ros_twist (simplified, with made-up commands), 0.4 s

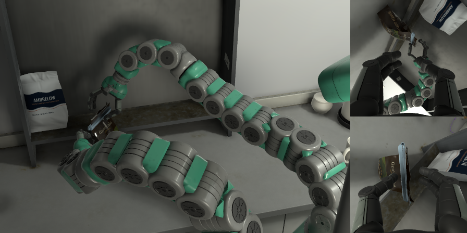R 901 -12 243, 33 43 -84, 85 25 47, 44, tips 0 -31 145, 12 30 147, -12 30 146. L 736 154 284, 63 -68 -36, 61 16 77, 30, tips 0 24 145, 12 -23 147, -12 -22 146. Camera -366 918 1312, 57 -59 -58, -73 -69 -1

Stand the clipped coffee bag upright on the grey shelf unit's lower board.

right_twist: {linear: {x: 0.000, y: 0.000, z: 0.000}, angular: {x: 0.00, y: 0.00, z: 0.00}}
right_gripper: {position: 0.044}
right_thumb: {thumb_x: 0.000, thumb_y: 0.000, thumb_z: 0.000}
right_index: {index_x: 0.000, index_y: 0.000, index_z: 0.000}
right_middle: {middle_x: 0.000, middle_y: 0.000, middle_z: 0.000}
left_twist: {linear: {x: -0.005, y: 0.003, z: 0.003}, angular: {x: 0.01, y: 0.01, z: 0.00}}
left_gripper: {position: 0.030}
left_thumb: {thumb_x: 0.000, thumb_y: 0.000, thumb_z: 0.000}
left_index: {index_x: 0.000, index_y: 0.000, index_z: 0.000}
left_middle: {middle_x: 0.000, middle_y: 0.000, middle_z: 0.000}
